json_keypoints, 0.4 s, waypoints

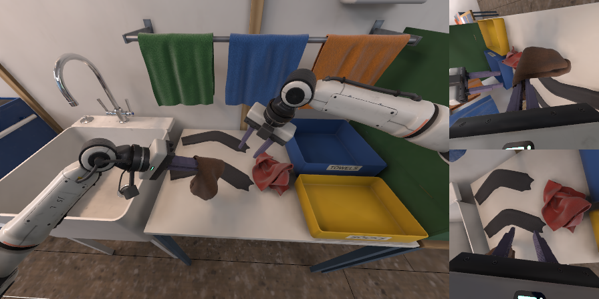R 524 -87 986, 24 26 -94, -44 -83 -34, 50. L 461 80 972, 35 -73 -59, -3 61 -79, 8. Base. Head 0 45. Camera 151 0 1360, 71 0 -71, 0 -100 0
{"right": {"points": [495.7, -117.8, 1098.5, 539.6, -57.5, 998.2, 508.4, -115.6, 974.2]}, "left": {"points": [419.6, 168.0, 1042.1, 460.8, 88.8, 960.7, 461.8, 71.5, 982.9]}, "base": [0.0, 0.0, 0.000], "head": [0.000, 0.787]}

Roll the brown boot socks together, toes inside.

{"left": {"points": [419.6, 168.0, 1042.3, 460.8, 88.6, 961.2, 461.7, 71.8, 982.6]}, "base": [-0.1, 0.0, 0.000], "head": [0.002, 0.787]}
